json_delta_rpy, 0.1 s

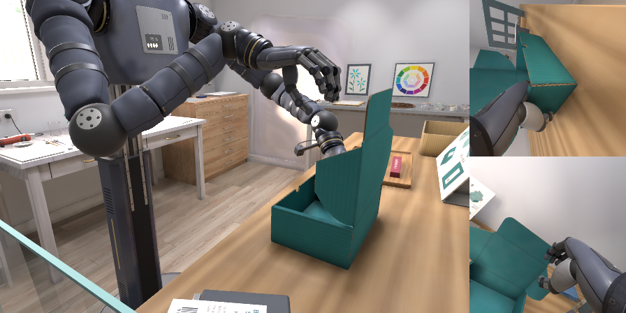R 584 -54 1134, 51 -2 -86, 86 -3 51, 37, tips 15 21 124, 21 72 125, 4 72 125, -12 73 122, -27 76 110. L 623 116 874, 61 4 -80, -1 100 4, 3, tips 13 -39 122, 22 -57 124, 3 -58 124, -12 -59 121, -27 -59 110. Base. Camera 755 -584 1195, -54 79 -29, 83 56 -2

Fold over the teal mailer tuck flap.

{"right": {"position": {"x": 15.2, "y": 4.6, "z": 14.7}, "rotation": {"roll": -0.2, "pitch": 2.3, "yaw": -0.3}}, "left": {"grip": 0.00}}
